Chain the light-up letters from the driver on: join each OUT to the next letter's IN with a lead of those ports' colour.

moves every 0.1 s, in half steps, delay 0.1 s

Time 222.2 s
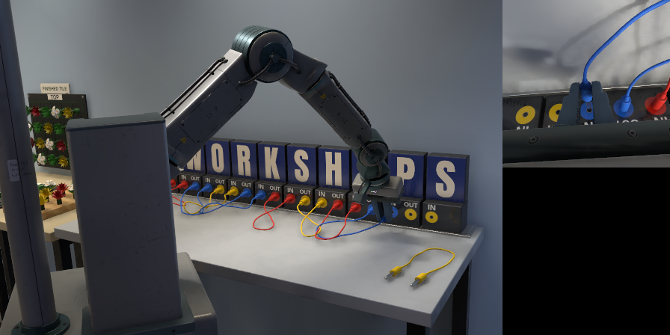C513 R578612569526588540416500554013e504504510

R512500520
R513500522
R515500523
R513500520
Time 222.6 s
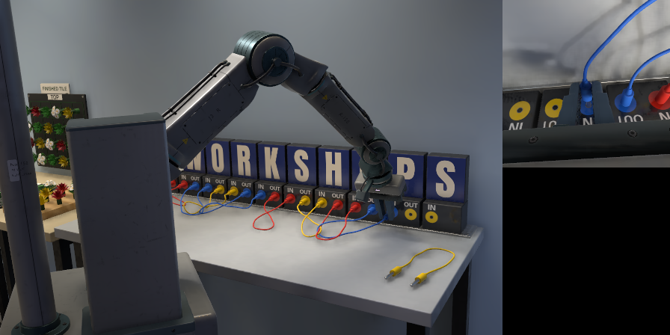C513 R580612574526588539416500555013e505506513

R514498519
R513498520
R512498518
R517500522
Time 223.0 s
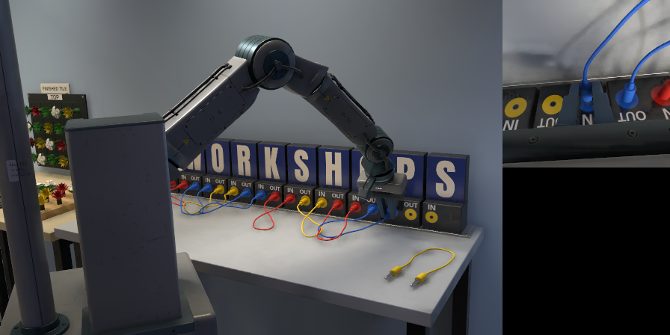C513 R582612575525589538416500554013e505508516

R520500525
R521500528
R518500524
hold
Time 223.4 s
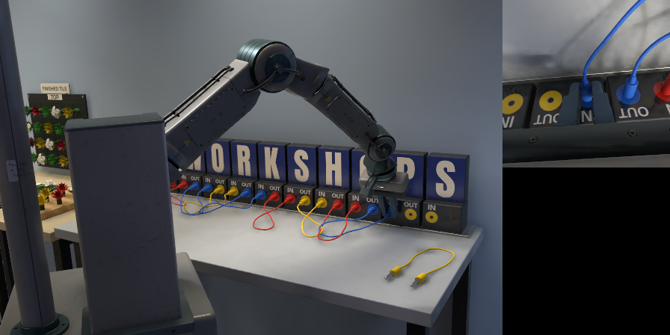C513 R583612578524589538416499554013e506510518

R514500519
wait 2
R508500507
R501500498
R500500496
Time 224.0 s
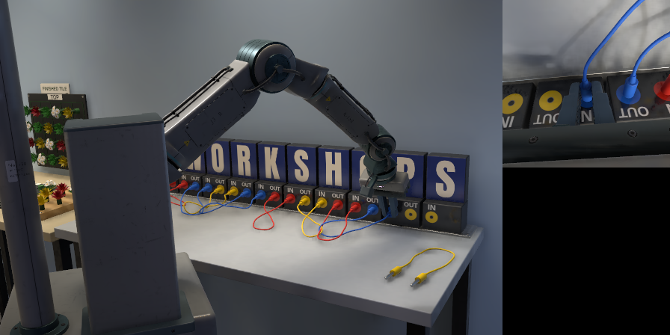C513 R583612578524589538416500554013e506510518

R499498497503500499500
hold
R499498497
hold
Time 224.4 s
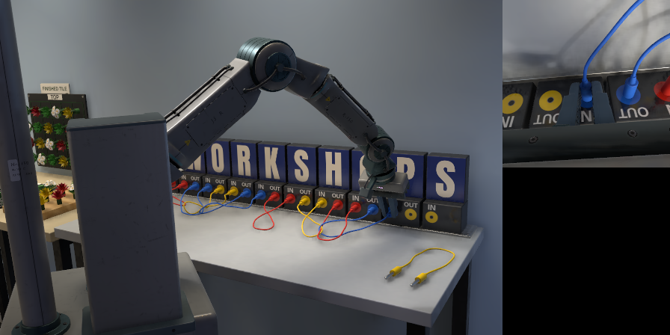C513 R583613578525588539416500555013e506509517

R499498497500500500525
hold
hold
hold
R498490493500504500500
